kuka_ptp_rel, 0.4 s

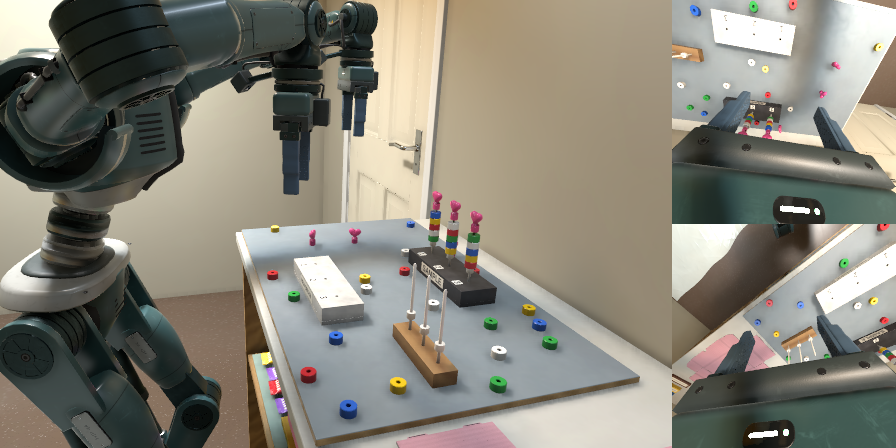R joints 118 53 -97 118 -68 98 -106, 372 -211 302, -1 -2 -100, 17 99 -2, 88. L joints 115 27 -97 82 -67 98 -116, 488 118 336, -2 -1 -100, -14 99 0, 89. Torso joints 421. Base. Camera 367 -906 460, 8 95 -31, 100 -8 2

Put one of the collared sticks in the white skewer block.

R: PTP_REL {A1 0.63, A2 -4.48, A3 -5.43, A4 -7.46, A5 -2.14, A6 -1.14, A7 26.50}
R: GRIP(29.6)
L: PTP_REL {A1 -3.95, A2 1.23, A3 -3.83, A4 -4.79, A5 -0.07, A6 -3.67, A7 17.82}
L: GRIP(40.4)
SET_torso({t1 -0.8})
